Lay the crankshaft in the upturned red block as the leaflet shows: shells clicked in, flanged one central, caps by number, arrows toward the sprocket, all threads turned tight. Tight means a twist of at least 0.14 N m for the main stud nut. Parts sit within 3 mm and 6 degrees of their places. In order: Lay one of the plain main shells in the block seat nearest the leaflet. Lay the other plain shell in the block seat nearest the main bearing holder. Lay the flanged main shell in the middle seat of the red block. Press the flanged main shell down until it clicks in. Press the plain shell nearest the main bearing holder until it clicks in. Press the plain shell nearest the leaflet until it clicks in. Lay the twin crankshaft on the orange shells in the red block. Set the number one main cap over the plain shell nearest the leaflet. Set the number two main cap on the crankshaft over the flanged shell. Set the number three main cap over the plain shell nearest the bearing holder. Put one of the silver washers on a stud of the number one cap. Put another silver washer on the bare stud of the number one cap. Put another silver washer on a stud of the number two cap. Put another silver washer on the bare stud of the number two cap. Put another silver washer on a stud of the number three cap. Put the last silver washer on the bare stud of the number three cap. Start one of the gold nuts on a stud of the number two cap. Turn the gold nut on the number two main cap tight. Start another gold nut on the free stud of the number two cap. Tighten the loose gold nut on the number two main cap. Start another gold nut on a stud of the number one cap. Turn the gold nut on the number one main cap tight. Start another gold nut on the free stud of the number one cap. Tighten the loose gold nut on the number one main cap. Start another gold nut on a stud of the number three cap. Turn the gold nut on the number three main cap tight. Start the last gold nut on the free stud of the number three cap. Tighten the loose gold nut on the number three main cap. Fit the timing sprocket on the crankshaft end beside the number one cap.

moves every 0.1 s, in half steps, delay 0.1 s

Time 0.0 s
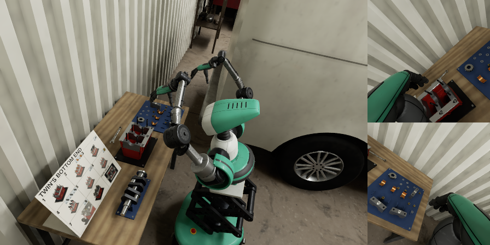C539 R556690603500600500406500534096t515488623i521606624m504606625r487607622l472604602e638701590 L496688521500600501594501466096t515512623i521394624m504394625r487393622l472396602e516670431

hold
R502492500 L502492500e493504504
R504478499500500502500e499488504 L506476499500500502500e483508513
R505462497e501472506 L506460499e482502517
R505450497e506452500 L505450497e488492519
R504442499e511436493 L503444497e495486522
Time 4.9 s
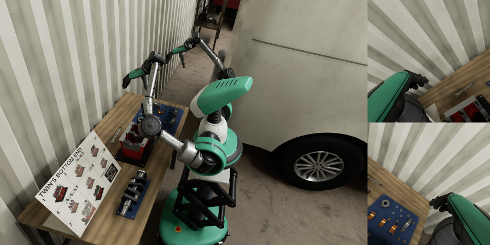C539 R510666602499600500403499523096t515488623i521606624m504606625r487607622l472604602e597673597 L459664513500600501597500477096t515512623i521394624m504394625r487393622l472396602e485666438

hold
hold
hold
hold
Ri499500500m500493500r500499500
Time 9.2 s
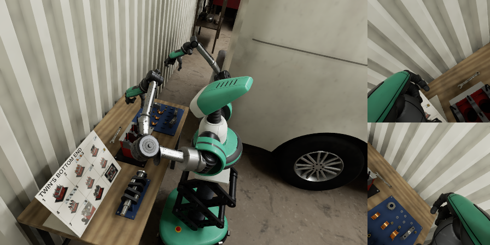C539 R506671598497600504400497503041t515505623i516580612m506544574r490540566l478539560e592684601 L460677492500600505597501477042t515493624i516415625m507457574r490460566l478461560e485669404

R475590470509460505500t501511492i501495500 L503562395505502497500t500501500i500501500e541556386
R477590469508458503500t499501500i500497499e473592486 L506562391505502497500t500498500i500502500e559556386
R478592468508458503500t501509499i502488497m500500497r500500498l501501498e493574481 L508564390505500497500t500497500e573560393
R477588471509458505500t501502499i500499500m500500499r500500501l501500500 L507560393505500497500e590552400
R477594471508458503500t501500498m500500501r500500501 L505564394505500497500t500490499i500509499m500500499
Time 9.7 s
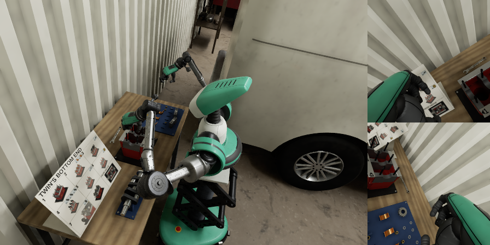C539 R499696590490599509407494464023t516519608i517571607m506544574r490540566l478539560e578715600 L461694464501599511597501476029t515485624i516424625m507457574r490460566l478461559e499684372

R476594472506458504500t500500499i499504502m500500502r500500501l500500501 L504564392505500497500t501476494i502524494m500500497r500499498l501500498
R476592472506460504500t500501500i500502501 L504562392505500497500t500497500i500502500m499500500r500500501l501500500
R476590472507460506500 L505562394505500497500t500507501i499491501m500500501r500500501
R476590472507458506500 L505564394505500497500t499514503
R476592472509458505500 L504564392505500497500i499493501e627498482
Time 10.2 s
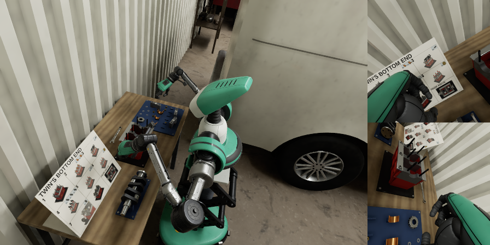C539 R492722582482598510428494431019t517522607i517570608m506544574r490540566l479539560e578731593 L463712434503599517597501476008t516470623i516437623m506457573r490460565l479461559e534691351

R476592472509460505500 L504562392506500499500e610506494
R476592472507460506500 L504564392506500499500e592506503
R476590474507462506500 L504574401506500499500
R480588476506464504500 L504586414504500498500
R483576484506474504500 L503588437502500499500
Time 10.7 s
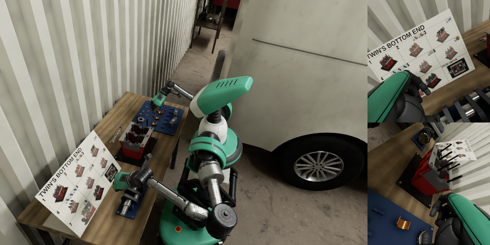C539 R484750573473596509463498407019t517523607i517571608m506544574r490540566l479539560e577738588 L464732403505597523597501476025t515481625i515426625m507457574r490460566l479461559e562691350

R489566492504484503500 L502588462502500499500
R497552495 L502572481
R499538498500498500500 L501550493
R500520500 L502528499
hold
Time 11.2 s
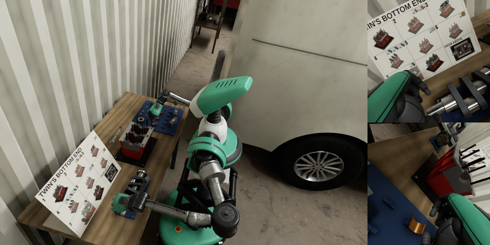C539 R481766571471595507477500403019t517523607i517571608m506544575r490540566l479539560e576742585 L464752393506597525597501476025t515481625i515426625m507457574r490460566l479461559e564690350

hold
L500498500
hold
hold
R501512502
R499524503499498503500
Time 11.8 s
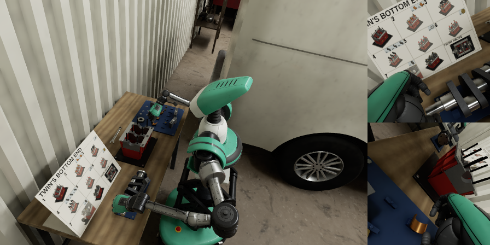C539 R481768571471595507477500403019t517523607i517571608m506544574r490540566l479539560e577742585 L465754393505597525597501476025t515481625i515426625m507457574r490460566l479461559e564690350

R499530503
R501532502
R501528502
R500520500
R500510500
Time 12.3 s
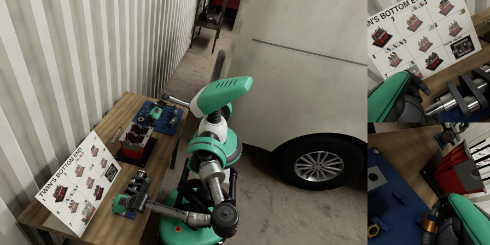C539 R481775571470595507478500403019t517523607i517571608m506544574r490540566l479539560e578744583 L465754393505597525597501476025t515481625i515426625m507457574r490460566l479461559e564690350

hold
hold
hold
hold
hold
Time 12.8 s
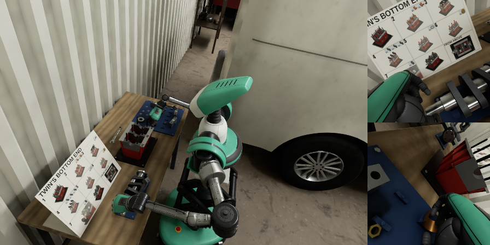C539 R481776571470595507478500403019t517523607i517571608m506544574r490540566l479539560e578745583 L465754393505597525597501476025t515481625i515426625m507457574r490460566l479461559e564690350

hold
hold
Rt500505500i500495500
hold
Rt501505500i501495500
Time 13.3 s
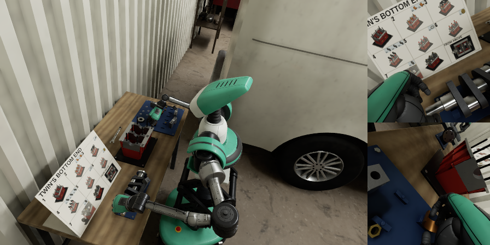C539 R481776571470595507478500403016t517525607i517568608m506544574r490540566l479539560e578745583 L465754393505597525597501476025t515481625i515426625m507457574r490460566l479461559e564690350

Ri501495500
Ri501495500
Rt500501500i500495500
Ri500499500
Rt500501499i500498499m500500499l500500499
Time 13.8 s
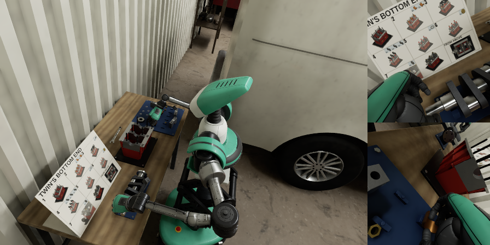C539 R481776571470595507478500403009t518528607i518562608m506544574r490540566l479539560e578744583 L465754393505597525597501476025t515481625i515426625m507457574r490460566l479461559e564690350

Rt500503498i501496498m500500497r500500497l500500497
Rl501500497
R500494500t500504498i500495498m500500497r500500497
R500482500t500503499i500495498m500500497r500500497l501501498
R499464498m500500497l500500498
R500446496i501495498m500500497r500500497l500500498
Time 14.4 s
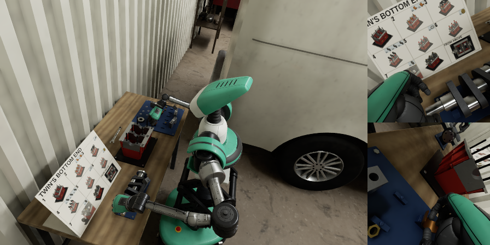C539 R481775571470595507478500403007t518530606i518562608m506544571r490540563l479539557e578744583 L465754393505597525597501476025t515481625i515426625m507457574r490460566l479461559e564690350

R496430486501500497500m500500497r500501498l500500498
R492416473505500496500
R487406462506502495500
R486396456506502495500m500501499r499501499l500501499
R483392450509500496500
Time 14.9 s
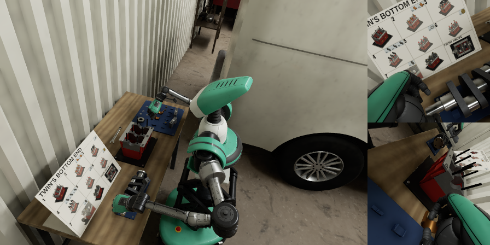C539 R479755566472596510477503403007t518530607i518562608m506544567r490541560l479540554e571739587 L465754393505597524597501476025t515481625i515426625m507457574r490460566l479461559e564690350

R483392446509500496500
R478400435508500494500e409456499
R473414420510500493500e404448492
R468440404510502493500e409444485
R465468393510502493500e412460469
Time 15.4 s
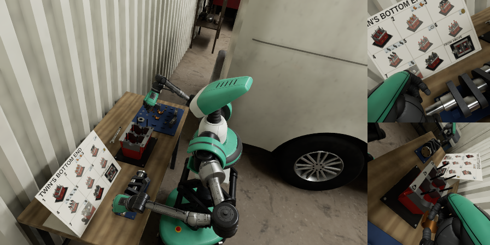C539 R474727549477596519477514404008t518530607i518562608m506545566r490541559l478541553e548728588 L465754393505597524597501476025t515481625i515426625m507457574r490460566l479461559e564690350

R464490386509500496500
R462508383507500497500
R462516383507500497500
R462518383507500497500
R463518385507500497500
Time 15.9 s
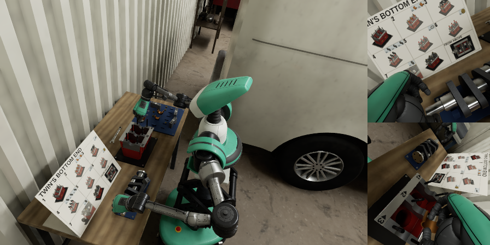C539 R464725519484595528477524406008t518530607i518562608m506545566r490541559l478541553e525721574 L464754393505597524597501476025t515481625i515426625m507457574r490460566l479461559e564690350

R466520390507500497500
R471530410505500497500
R478544435504500498500e480492463
R487550462e493496490
R494544483498500501500e503508501
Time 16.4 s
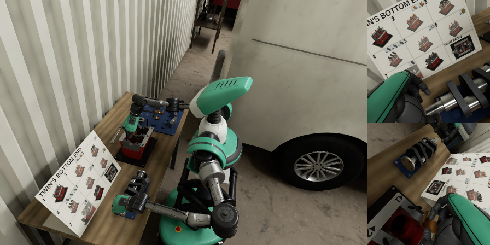C539 R456733493488593535478532408008t518530607i518562608m506545566r490541559l478541553e512717555 L464754393505597525597501476025t515481625i515426625m507457574r490460566l479461559e564690350

R499532494
hold
R500504500
hold
hold
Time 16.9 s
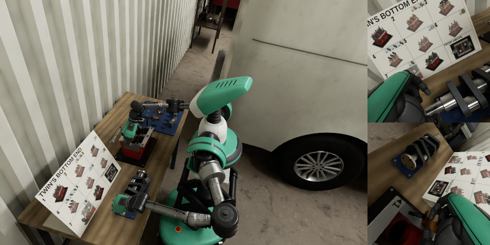C539 R455739491488593535478532408008t518530607i518562608m506545566r490541559l478541553e513718555 L465754393505597525597501476025t515481625i515426625m507457574r490460566l479461559e564690350

R498512501
R498522501500498500500
R496528502
R496528502
R498528501
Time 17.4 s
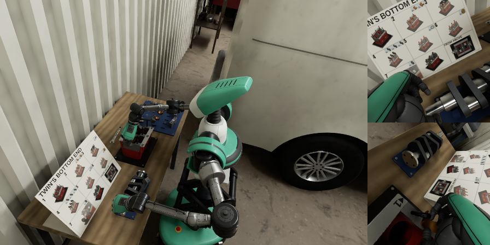C539 R454744491488593535479532408008t518530607i518562608m506545566r490541559l478541553e513720556 L464754393505597525597501476025t515481625i515426625m507457574r490460566l479461559e564690350

R498526501
R499520503
R501516502
hold
hold
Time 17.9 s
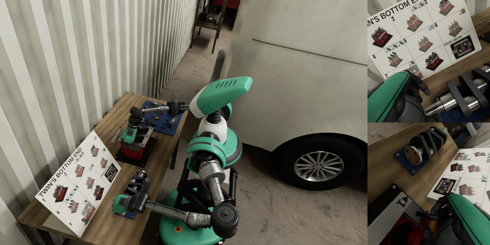C539 R454750491488593535479532408008t518530607i518562608m506545566r490542559l478541553e515723556 L465754393505597525597501476025t515481625i515426625m507457574r490460566l479461559e564690350

hold
R498500501500502500500t500501499i501497499
Rt499500500i500499500
Rt500499500i500501500
R501496502t500498500i499502500
R504478500t500497500i499503500
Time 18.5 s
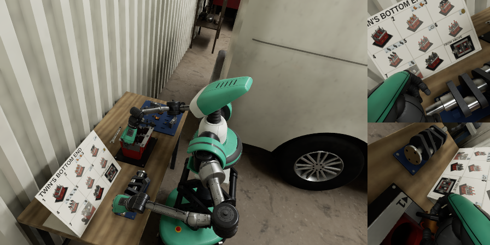C539 R454750491488593535478532408009t517530607i518562608m506545566r490542559l478541553e515723556 L465754393505597525597501476025t515481625i515426625m507457574r490460566l479461559e564690350

R505454497t500497500i500504500
R505426497500498500500t499494501i499507500m500499503r500500502l500500502
R505406502t499496500m500499505r500499505e480438505
R512404530498500501500m500500506l501498503e493438532
R520416566495500503500i500501499m500500505r500499505l501498503
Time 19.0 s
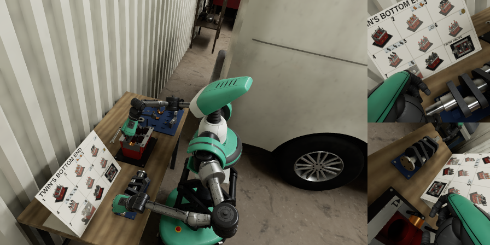C539 R456732491487593535479532408018t517523607i517570608m506544569r490541562l478541555e512715556 L464754393505597525597501476025t515481625i515426625m507457574r490460566l479461559e564690350

R529448599492500502500t500500499r500500502l501499503
R537478620492500502500m500500502r500500502
R540494627491500504500m500500501l500500502
R539498625491500504500
R539500625491500504500
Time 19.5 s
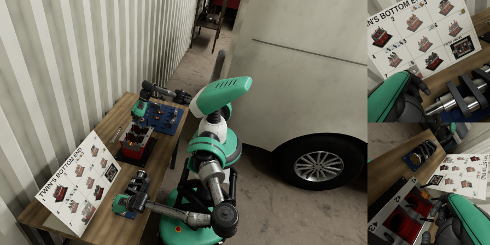C539 R464722520482594528477523405019t517523606i517570607m506544574r490540566l479539559e524713576 L464754393505597525597501476025t515481625i515426625m507457574r490460566l479461559e564690350

R537502626491500504500
R537514626491500504500
R538532622491500504500
R537550615490500502500
R533564608493500503500
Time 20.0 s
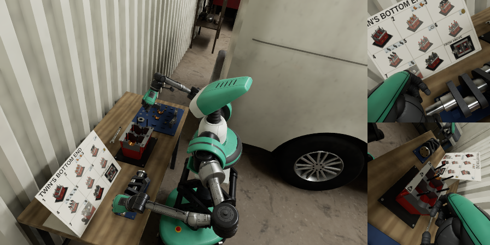C539 R474727553477596519477513404018t517523606i517570607m506544574r490540566l478539559e552716595 L465754393505597525597501476025t515481625i515426625m507457574r490460566l479461559e564690350

R530578601493500503500
R529586595491500504500
R527588591491500504500
R528586588494500505500
R524586575494500505500
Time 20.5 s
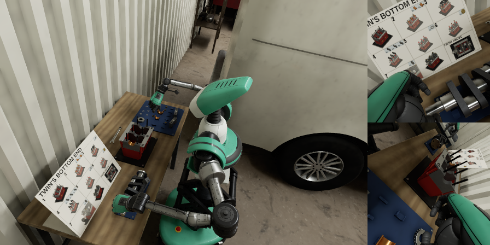C539 R482749579473596511477504403018t517523606i517570607m506544574r490540566l478539559e578711601 L465754393505597525597501476025t515481625i515426625m507457574r490460566l479461559e564690350

R518582556e518510496
R510568531498500501500e504524494
R503552512
R501528502
hold
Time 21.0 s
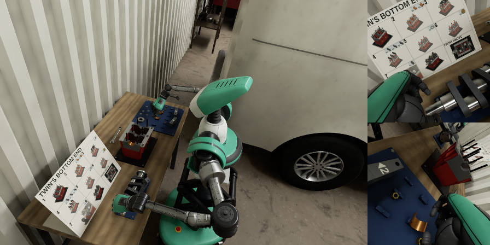C539 R486767590471595507477501403018t517523606i517570607m506544574r490540566l478539559e583712600 L464754393505597525597501476025t515481625i515426625m507457574r490460566l479461559e564690350

hold
R500500500
R500500500
R500506500
R499516498499498503500
R501526497497498504500
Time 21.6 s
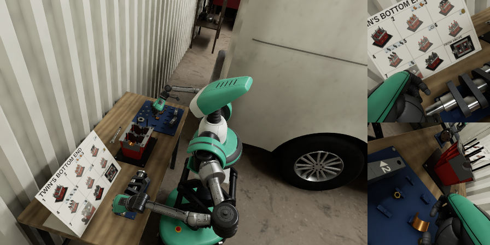C539 R485768590471595508477501403018t517523606i517570607m506544574r490540566l478539559e583713600 L465754393505597525597501476025t515481625i515426625m507457574r490460566l479461559e564690350

R500530500
R500528500499500503500
R500522500
R500514500
hold
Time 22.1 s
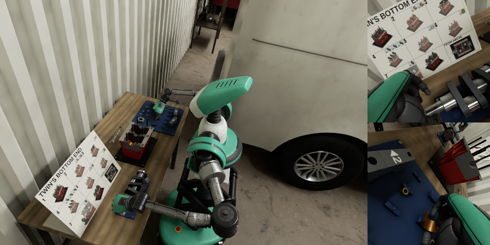C539 R485776589469595506478499403018t517523606i517570607m506544574r490540566l478539559e583717599 L465754393505597525597501476025t515481625i515426625m507457574r490460566l479461559e564690350

hold
hold
hold
hold
hold
hold
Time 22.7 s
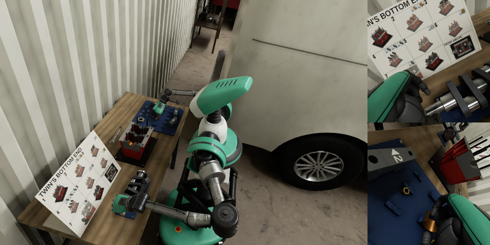C539 R485776589469595506478499403018t517523606i517570607m506544574r490540566l478539559e583717599 L465754393505597525597501476025t515481625i515426625m507457574r490460566l479461559e564690350

Rt500502500i500498500
Rt501505500i501495500
hold
Ri500495500
Rt500502500i500496500
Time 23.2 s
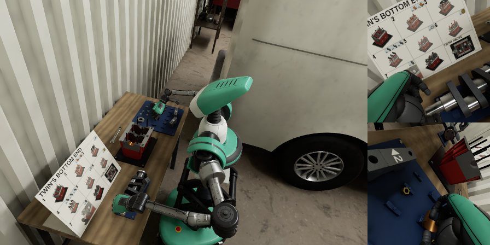C539 R485776589469595506478499403014t517526606i517567607m506544574r490540566l478539559e583717599 L465754393505597525597501476025t515481625i515426625m507457574r490460566l479461559e564690350

Ri500496500
Rt500502500i501495500
Rt500499500i500499500
Rt500501499i500498499m500500499r500500499
Rt500503498i500498498m500500497r500500497l501501498
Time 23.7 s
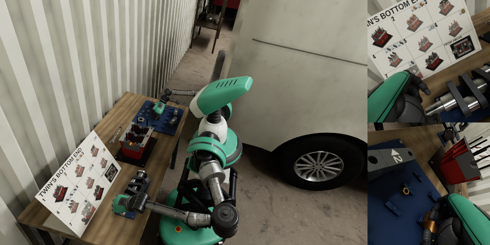C539 R485776589469595506478499403009t517529606i518562608m506544574r490540566l478539559e583717599 L465754393505597525597501476025t515481625i515426625m507457574r490460566l479461559e564690350

Rt500503499
R500490500t500504499i500496499m500500497r500500497l501500497
R500476500m500500497r500500497l500500498
R500456496502500499500i501495499m500500497l500500498
R497440488m500500497r500500497l500500498
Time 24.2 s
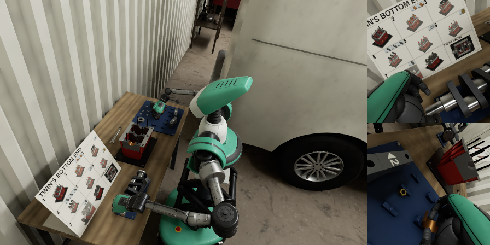C539 R485774589469595506478499403008t517530606i518562608m506544570r490540562l479539556e584716599 L464754393505597525597501476025t515481625i515426625m507457574r490460566l479461559e564690350

R490430469505500496500
R481422451506500495500m500500498r500501498l500501498
R476414436510500493500
R474410426512500492500
R472408422512502492500
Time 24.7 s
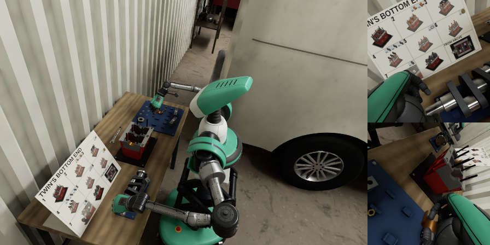C539 R482754579473595512478506403008t517530607i518562608m506544566r490541559l478540553e580713601 L465754393505597524597501476025t515481625i515426625m507457574r490460566l479461559e564690350

R471408421512502492500
R471408421512500492500
R471410421512500492500
R466430410514502491500
R463458398514502491500
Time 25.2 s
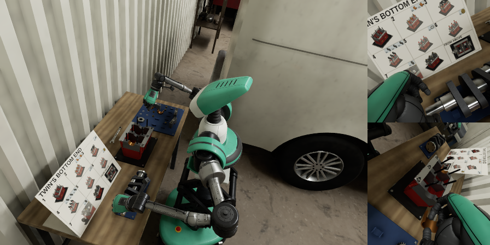C539 R474727556481595524477520405008t518530607i518562608m506544566r490541559l478541553e555717596 L464754393505597524597501476025t515481625i515426625m507457574r490460566l479461559e564690350

R465496397514500491500
R466528405513500494500
R476548430507500497500
R485556454504500498500
R493554477
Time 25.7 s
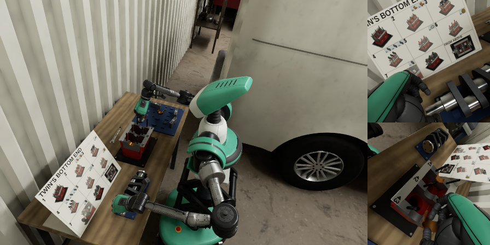C539 R465732533488593535478532408008t518530607i518562609m506544566r490541559l478541553e532718583 L464754393506597525597501476025t515481625i515426625m507457574r490460566l479461559e564690350

R498542492
R500524500
hold
R500500500
hold
R500502500
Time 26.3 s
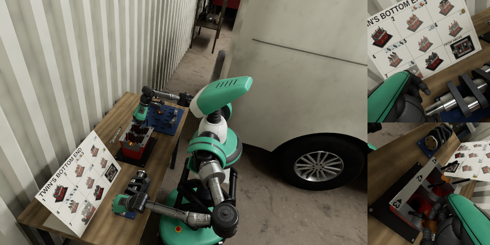C539 R465739531488593535478532408008t518530607i518562609m506544566r490541559l478541553e533721581 L465754393505597525597501476025t515481625i515426625m507457574r490460566l479461559e564690350

R500510500e503496505
R501520502503500501500e507500506
R499526503
R498528501500500500500
R498528501
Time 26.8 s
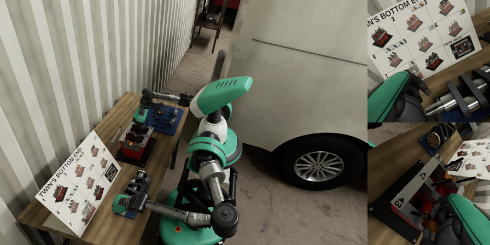C539 R464743531487592536478533408008t518530607i518562609m506544566r490541559l478541553e534722582 L464754393505597525597501476025t515481625i515426625m507457574r490460566l479461559e564690350

R498526501
R500522500
R500516500
hold
hold
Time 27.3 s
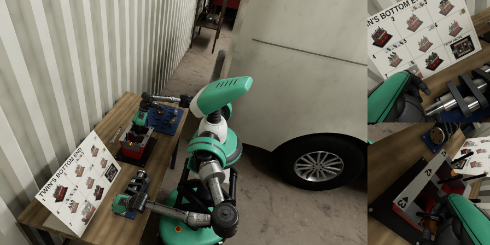C539 R464750531488592536478533408008t518530607i518562609m506544566r490541559l478541553e535724582 L464754393505597525597501476025t515481625i515426625m507457574r490460566l479461559e564690350

R500500500
hold
Rt501502499r500501500
Rt500501500i500498499
R500500500500502500500t500499500i500501500r500499500
Rr500499500
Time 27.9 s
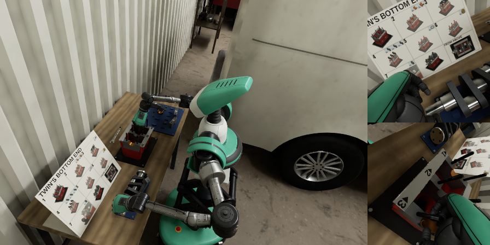C539 R464750531488593536478533408008t518530607i518562608m506544566r490542559l478541553e535724582 L465754393505597525597501476025t515481625i515426625m507457574r490460566l479461559e564690350

R500498500500498500500t500498500i500503500
R502486499500498500500t500497500i500503500
R505470497t499495500i499506500m500500501r500500501l500500501
R505450497t499495500i499506499m500500504r500500502l500499503
R504436498m500500506l500499504
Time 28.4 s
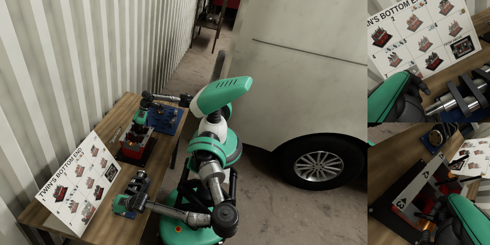C539 R464747531488593536478533408013t518527607i518566608m506544566r490541559l478541553e535724582 L464754393505597525597501476025t515481625i515426625m507457574r490460566l479461559e564690350

R502438499m500500506r500500502l501499504
R502448499m500500504r500500502l501499503
R500468500r500500502l501500502
R500488500m500500501r500500502l500500502
Rr500500502
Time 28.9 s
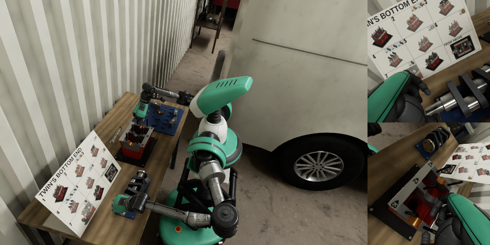C539 R465733530488593536478533408019t517523607i517571607m506544573r490541563l479539559e531718581 L464754393505597525597501476025t515481625i515426625m507457574r490460566l479461559e564690350

Rr500500502
Rr500500502
Rt500499503i499503505
Rt501491512i498513514
Rt502478517i498526517
Rt498469512i499528510
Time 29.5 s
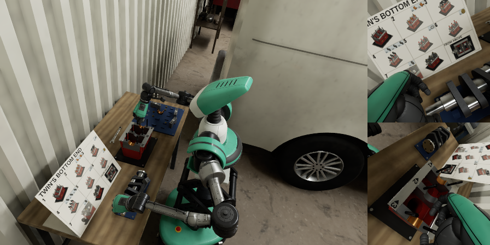C539 R465733530488593536478533408024t517521611i516575614m506544574r490541566l478539560e531718581 L465754393505597525597501476025t515481625i515426625m507457574r490460566l479461559e564690350

Rt499475505i501517503
Rt498487500i501509499
Rt499494499
hold
hold
R504480509t499502501i499498501
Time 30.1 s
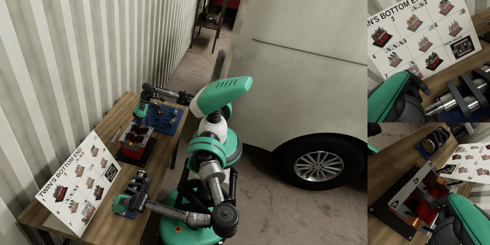C539 R465733530488593536478533408070t516488623i515604624m506544574r490541566l478539560e531718581 L464754393505597525597501476025t515481625i515426625m507457574r490460566l479461559e564690350

R508464523498500501500t499508501i499492501
R519460551494500505500t500512501i500488501
R529466579490500507500t500513501i500487500
R537480602488498508500i500489500
R542498613488498508500i500489500
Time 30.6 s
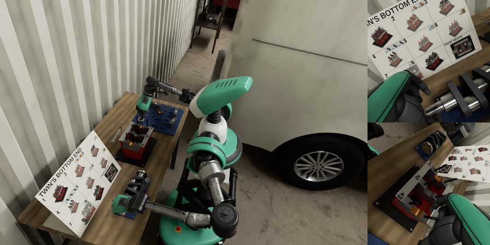C539 R469725541484594532477528407054t515499625i515591626m506544574r490541566l478539560e537716587 L464754393506597525597501476025t515481625i515426625m507457574r490460566l479461559e564690350

R542524613488498508500t500503498i500488500
R541546609486498509500t500508499i500490500
R539558606486500509500t500510500i500495500
R538562604488500508500t500511500i500498500
R538564604488498508500t500504500i501494499e599440517
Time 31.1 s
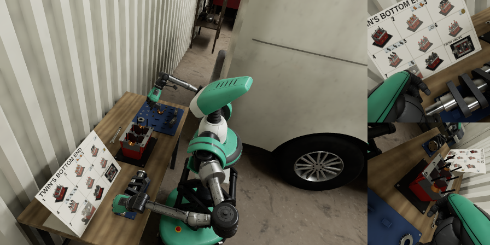C539 R479731567476595521477515404037t515508624i515576626m506544574r490541566l478539560e569714600 L465754393505597525597501476025t515481625i515426625m507457574r490460566l479461559e564690350

R539564606488498508500t501515498i502481496m500500498r500500498l501500498
R539564606488498508500t500501500i500501500m500500501r500499500l501500500
R536564600488500508500t500501500m500500501e524406500
R530568583490500507500l500500501
R524570564494500505500r500500501
